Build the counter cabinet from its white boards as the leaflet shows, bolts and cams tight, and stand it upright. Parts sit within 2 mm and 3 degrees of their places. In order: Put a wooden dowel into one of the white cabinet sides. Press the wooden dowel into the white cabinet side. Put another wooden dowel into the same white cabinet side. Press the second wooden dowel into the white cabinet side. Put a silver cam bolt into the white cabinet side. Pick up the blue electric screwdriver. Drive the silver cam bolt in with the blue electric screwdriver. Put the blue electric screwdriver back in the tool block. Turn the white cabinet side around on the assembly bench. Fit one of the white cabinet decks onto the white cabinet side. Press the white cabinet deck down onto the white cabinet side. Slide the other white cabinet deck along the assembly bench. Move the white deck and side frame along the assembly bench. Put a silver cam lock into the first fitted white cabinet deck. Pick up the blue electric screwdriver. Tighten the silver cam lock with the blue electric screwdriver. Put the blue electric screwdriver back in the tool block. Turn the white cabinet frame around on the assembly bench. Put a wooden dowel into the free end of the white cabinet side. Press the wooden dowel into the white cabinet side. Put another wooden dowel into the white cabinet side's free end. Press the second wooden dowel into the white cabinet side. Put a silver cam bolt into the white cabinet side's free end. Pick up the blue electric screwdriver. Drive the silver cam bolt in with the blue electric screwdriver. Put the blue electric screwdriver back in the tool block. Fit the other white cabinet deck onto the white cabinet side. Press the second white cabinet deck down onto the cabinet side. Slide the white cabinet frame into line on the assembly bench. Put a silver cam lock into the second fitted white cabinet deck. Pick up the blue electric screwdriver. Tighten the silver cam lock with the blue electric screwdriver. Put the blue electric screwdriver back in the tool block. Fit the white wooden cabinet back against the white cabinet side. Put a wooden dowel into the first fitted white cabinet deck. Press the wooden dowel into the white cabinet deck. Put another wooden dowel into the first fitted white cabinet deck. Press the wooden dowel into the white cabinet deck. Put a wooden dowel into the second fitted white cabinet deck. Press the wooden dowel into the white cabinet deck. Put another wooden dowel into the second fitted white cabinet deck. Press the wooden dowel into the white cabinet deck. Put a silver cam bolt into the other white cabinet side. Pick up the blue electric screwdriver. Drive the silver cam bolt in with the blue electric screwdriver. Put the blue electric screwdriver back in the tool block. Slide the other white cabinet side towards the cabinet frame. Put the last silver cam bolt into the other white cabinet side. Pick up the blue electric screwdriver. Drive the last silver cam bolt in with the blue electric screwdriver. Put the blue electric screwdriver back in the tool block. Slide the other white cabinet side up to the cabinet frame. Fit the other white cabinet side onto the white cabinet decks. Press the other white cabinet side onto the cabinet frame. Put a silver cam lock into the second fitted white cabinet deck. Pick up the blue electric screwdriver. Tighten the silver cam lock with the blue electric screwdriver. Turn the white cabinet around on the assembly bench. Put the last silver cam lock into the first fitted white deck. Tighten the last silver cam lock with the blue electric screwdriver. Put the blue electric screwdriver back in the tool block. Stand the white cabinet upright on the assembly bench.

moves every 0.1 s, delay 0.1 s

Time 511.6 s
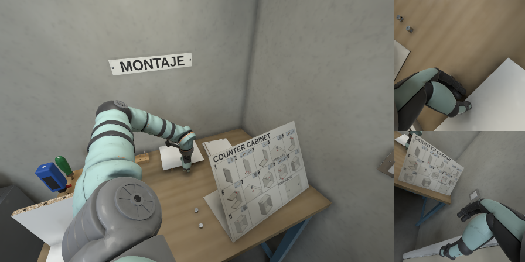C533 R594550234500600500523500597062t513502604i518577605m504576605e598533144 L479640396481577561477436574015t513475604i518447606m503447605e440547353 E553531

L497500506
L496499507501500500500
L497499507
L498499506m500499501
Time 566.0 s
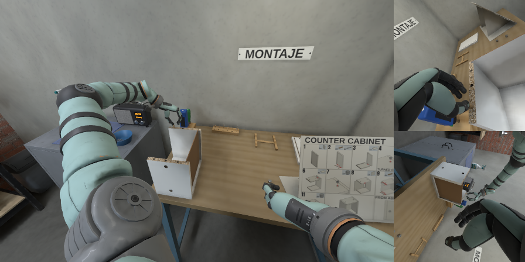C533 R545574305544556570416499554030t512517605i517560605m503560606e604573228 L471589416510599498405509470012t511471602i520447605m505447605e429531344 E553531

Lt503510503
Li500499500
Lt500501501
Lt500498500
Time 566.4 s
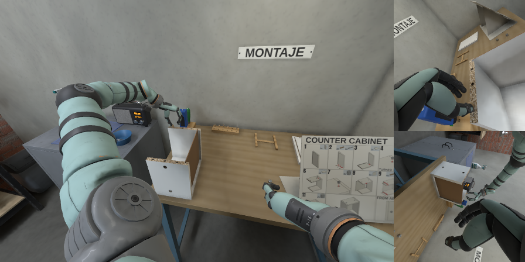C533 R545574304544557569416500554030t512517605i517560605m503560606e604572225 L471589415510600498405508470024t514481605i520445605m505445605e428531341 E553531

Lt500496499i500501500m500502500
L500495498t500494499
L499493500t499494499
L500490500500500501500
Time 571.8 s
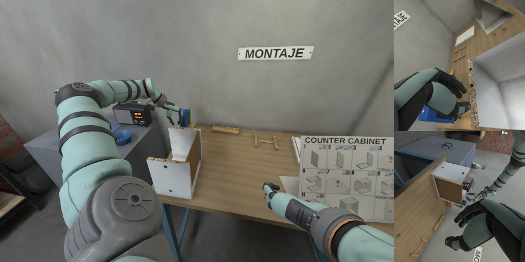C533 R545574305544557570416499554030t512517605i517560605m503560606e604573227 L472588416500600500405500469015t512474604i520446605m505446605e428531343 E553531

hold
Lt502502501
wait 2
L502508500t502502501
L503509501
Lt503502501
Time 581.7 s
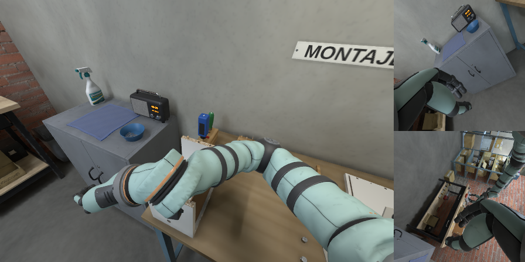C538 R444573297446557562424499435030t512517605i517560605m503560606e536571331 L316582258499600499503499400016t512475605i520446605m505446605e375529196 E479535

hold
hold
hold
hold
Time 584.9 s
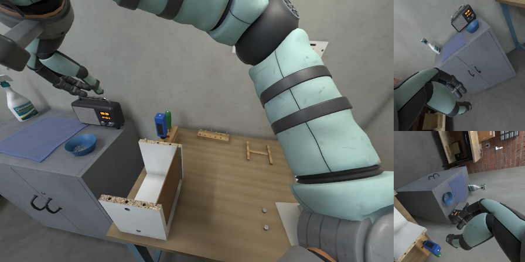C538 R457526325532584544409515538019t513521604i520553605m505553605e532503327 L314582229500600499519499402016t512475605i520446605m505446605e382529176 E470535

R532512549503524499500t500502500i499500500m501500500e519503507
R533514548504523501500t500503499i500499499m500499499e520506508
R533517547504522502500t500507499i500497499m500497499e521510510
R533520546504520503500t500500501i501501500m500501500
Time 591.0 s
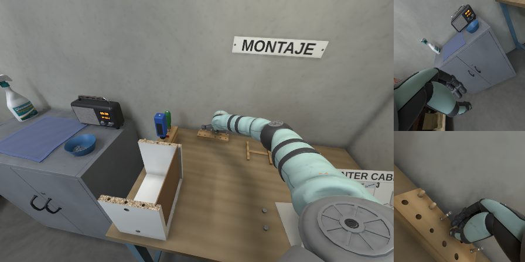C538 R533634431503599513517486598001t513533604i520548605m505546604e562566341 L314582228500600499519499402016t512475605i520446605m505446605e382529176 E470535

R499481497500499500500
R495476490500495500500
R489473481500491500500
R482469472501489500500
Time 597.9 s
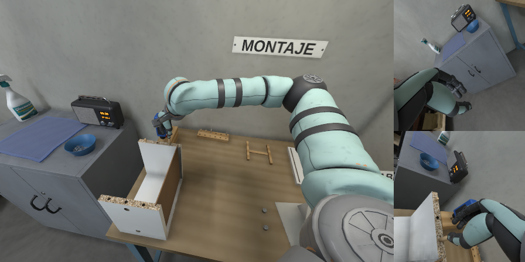C538 R476582361500600500443500582016t513525604i520554605m506553605e565535340 L314583228500600499519499402016t512475605i520446605m505446605e382529176 E470535

hold
hold
hold
R501500499
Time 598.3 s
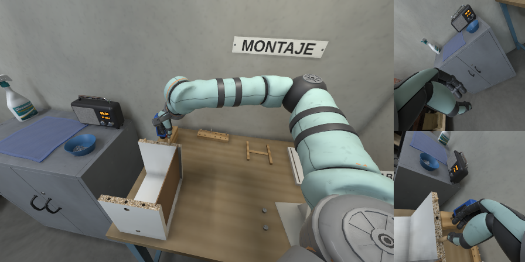C538 R476582361500600500443500582016t513525604i520554605m506553605e565535341 L314582228499600499519499402016t512475605i520446605m505446605e382529176 E470535

R501501499
R502502499
R502504500
R502505500
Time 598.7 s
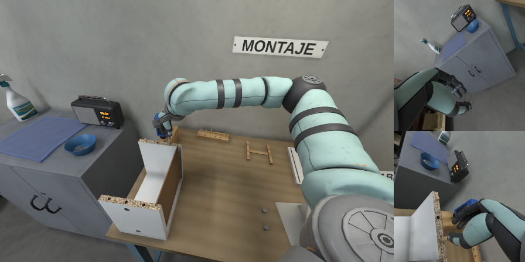C538 R477584361500600500443500582016t513525604i520554605m506553605e565536341 L314582228500600499519499402016t512475605i520446605m505446605e382529176 E470535

R502506499t499500501
R502507500
R501508501
R501510501t499498501
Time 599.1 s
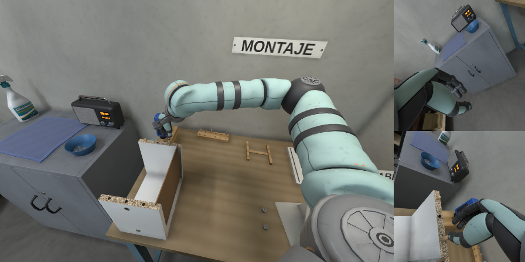C538 R476585361500600500443500582015t513527604i520554605m506553605e565537342 L314582229500600499519499402016t512475605i520446605m505446605e382529177 E470535

R502512501t500498501
R502513501t500497501
R502514501
hold
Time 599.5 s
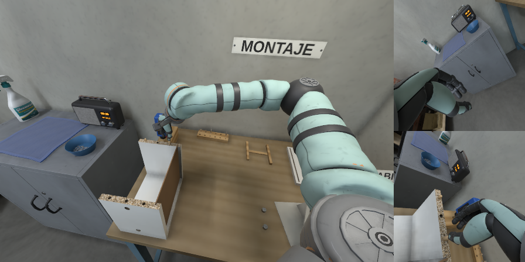C538 R476586361500600500443500582014t512528604i520554605m506553605e565537342 L314582229499600499519499402016t512475605i520446605m505446605e382529177 E470535

Rt501495501
Rt501494502
Rt501493502
hold
R502513503t501493502
R502514504t501492502
R502515504t501492502
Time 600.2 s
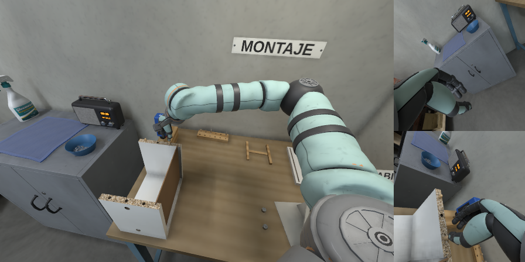C538 R476586362500600500443500582014t513527604i520554605m506553605e565538342 L314582229499600499519499402016t512475605i520446605m505446605e382529178 E470535

R502516504t501492502
R502517504t501492502
R502517504
Rt500492502
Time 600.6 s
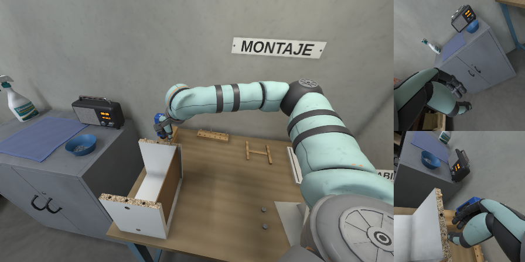C538 R476587362500600500443500582015t514526604i520554605m506553605e565538343 L314582229499600499519499402016t512475605i520446605m505446605e382529178 E470535

hold
Rt499492502
hold
R501517503t498492502
R502518503
R502519502t498492502
hold
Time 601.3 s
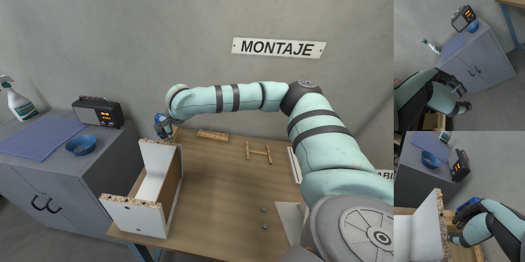C538 R476587362500600499443500582015t513526604i520554605m506553605e565538343 L314582229499600499519499402016t512475605i520446605m505446605e382529178 E470535

hold
hold
Rt499490502
R502513503
R502502502
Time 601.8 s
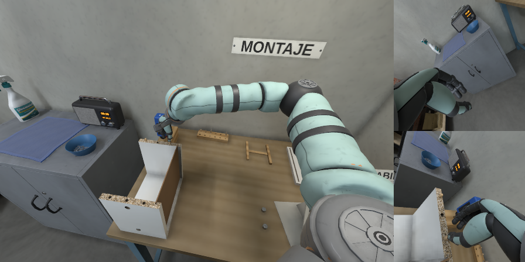C538 R476587362500600499443501582015t513526604i520554605m506553605e565538343 L314582229499600499519499402016t512475605i520446605m505446605e382529178 E470535

R502492501t498489502
R502481499t498492501
R502479497t500504499
R502488496t501508498
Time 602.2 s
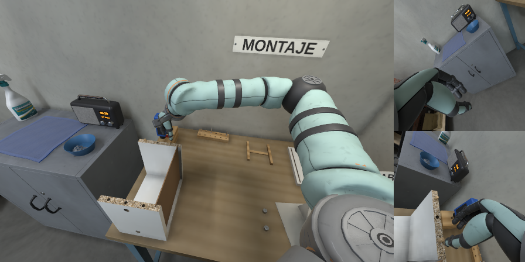C538 R477582360500600499443500582024t512517606i520554605m506553605e566535340 L314582228499600499519499402016t512475605i520446605m505446605e382529175 E470535

hold
hold
R501500501
hold
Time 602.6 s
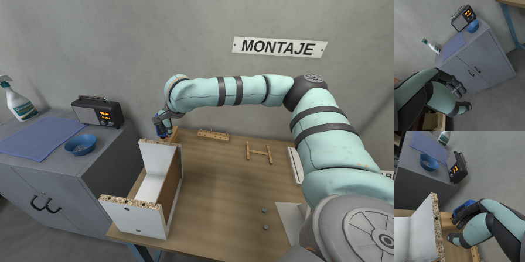C538 R477581361500600500443500582017t513524604i520554605m506553605e565535341 L314582229500600499519499402016t512475605i520446605m505446605e382529176 E470535

hold
R502499500
hold
hold
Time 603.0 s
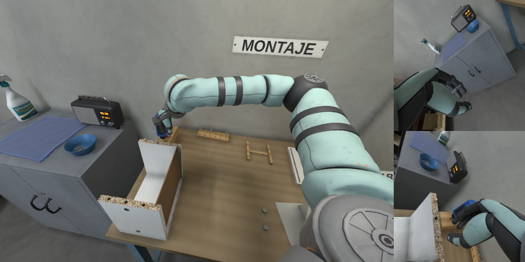C538 R477581361500600500443500582017t513524604i520554605m506553605e566535340 L314582228499600499519499402016t512475605i520446605m505446605e382529176 E470535

hold
R501500500
R501499500
L502500500
R502498499e499501500 L502504500e499505502
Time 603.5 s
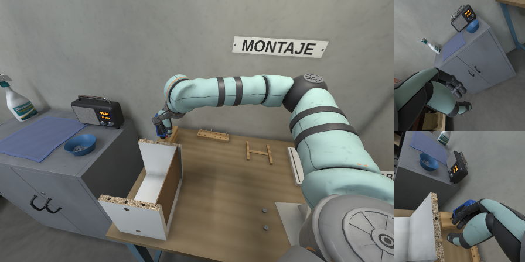C538 R477581361500600500443500582017t513524604i520554605m506553605e565535340 L314582228500600499519499402016t512475605i520446605m505446605e382529176 E470535

R502498499e499503501 L501508499e499509502
Re499507501 L501511500e499513503
Re499508501 L501512500e500514503
R501498499e499510502 L502515500e500515503
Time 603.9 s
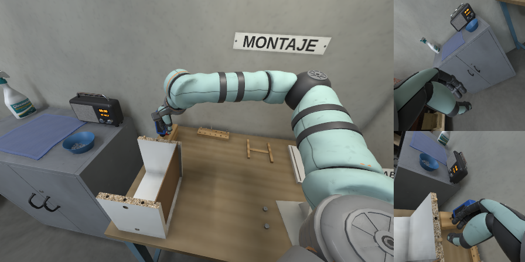C539 R477577360500600500443500582017t513524604i520554605m506553605e566533339 L315583227500600499519499402016t512475605i520446605m505446605e383529176 E470535

Re499510502 L502516500500500500500e500515504
Re499511502 L501517499e500516504
Re498512502 L501518499e500516505
Re498512502 L502517500e500514505
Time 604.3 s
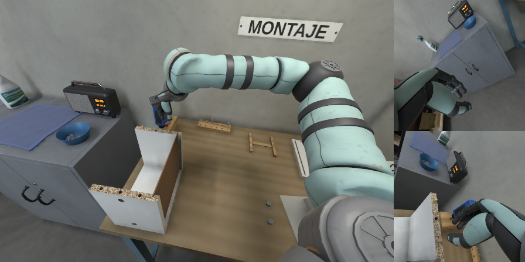C540 R479567356500600500443500582017t513524604i520554605m506553605e568528336 L317582224500600499519499402016t512475605i520446605m505446605e385526174 E470535

Re498512502 L502517500e500513506
R502498500e498511502 L502514499e500512506
Re497510502 L502513499e500511506
R502499500e497509502 L502510499e500508506
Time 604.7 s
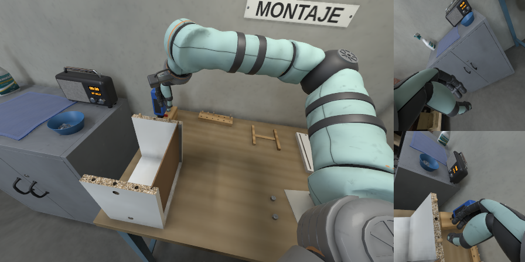C542 R482558352500600500443500582017t513524604i520554605m506553605e570523333 L319580220500600499519499402016t512475605i520446605m505446605e387521172 E470535

Re497507502 L502507499e500505505
R501500499 L502504499e500503504
L502500499
hold
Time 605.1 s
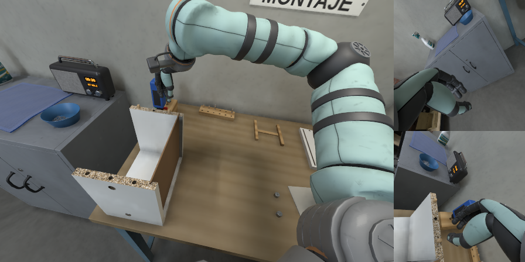C543 R483553350500600500444500583017t513524604i520554605m506553605e571521331 L320579218500600499518499402016t512475605i520446605m505446605e389518172 E470535

hold
hold
B500500501
B500500509
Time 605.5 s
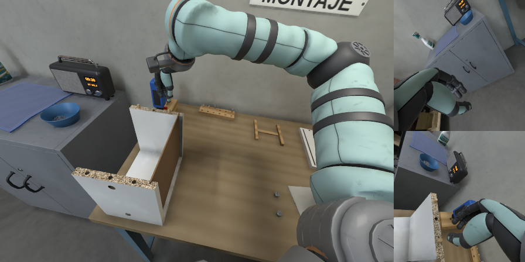C543 R483554350500600500443500582017t513524604i520554605m506553605e571521331 L320579218500600499519499402016t512475605i520446605m505446605e389518172 E470535

B500500523
B500500539
B500500553
B500500562
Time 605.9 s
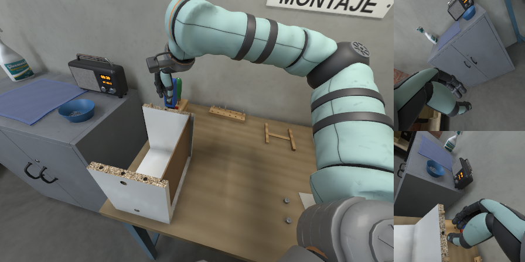C543 R483554350500600500443500582017t513524604i520554605m506553605e571521331 L320579218500600499519499402016t512475605i520446605m505446605e389518172 E470535

B500500566
B500500564
B500500558
B500500546
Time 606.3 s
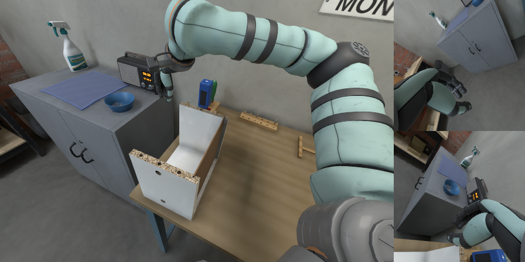C543 R483554350500600500443500582017t513524604i520554605m506553605e571521332 L320580218500600499519499402016t512475605i520446605m505446605e389518172 E470535

B500500531
B500500514
hold
hold
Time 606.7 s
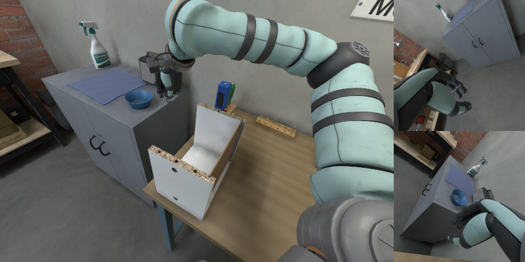C543 R483554350500600500443500582017t513524604i520554605m506553605e571521332 L320579219500600499518499402016t512475605i520446605m505446605e389518172 E470535

hold
hold
hold
R506487502501506500500
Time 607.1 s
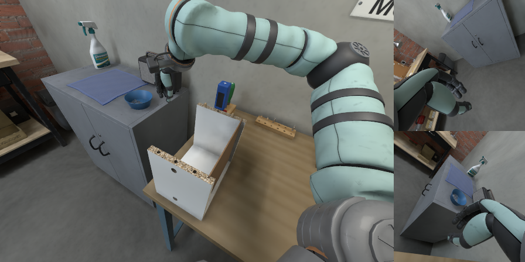C543 R483554350500600500443500582017t513524604i520554605m506553605e571521331 L320579218500600499519499402016t512475605i520446605m505446605e389518172 E470535

R514474505501513500500
R526468511501519500500
R537466517502522499500
R544470521502523499500
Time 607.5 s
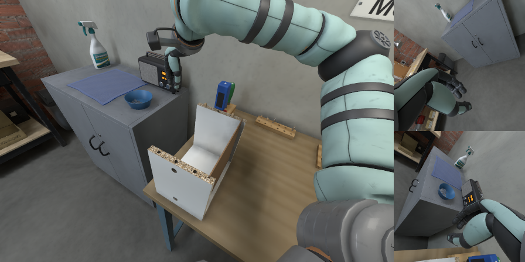C543 R493541355501600502466499594017t513524604i520554605m505553605e574514327 L320579218500600499519499402016t512475605i520446605m505446605e389518172 E470535

R548476523502524499500
R551483524502524499500
R551489525502523499500
R552495525502523498500
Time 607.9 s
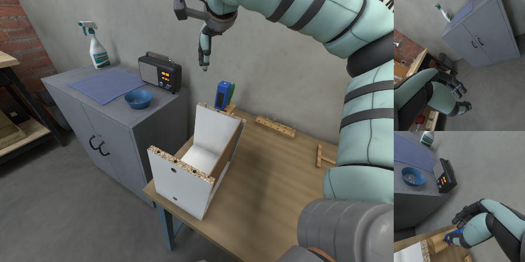C543 R514534365502600504501496600017t513524604i520554605m505553605e583512322 L320579219500600499518499402016t512475605i520446605m505446605e388518172 E470535

R553500525502523498500
R553506525502522499500
R552511525502522499500
R552515525502522498500
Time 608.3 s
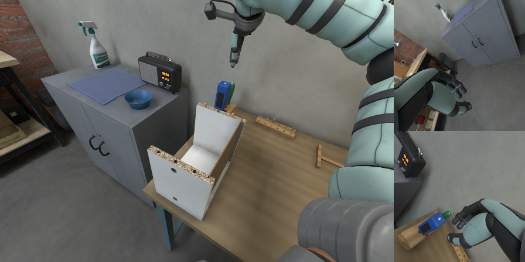C543 R536536376505600505534494594017t513524604i520554605m505553605e590515319 L320579219500600499518499402016t512475605i520446605m505446605e388518172 E470535

R550519524502521498500
R548523523502520499500
R547526522502519499500
R546529521502519499500
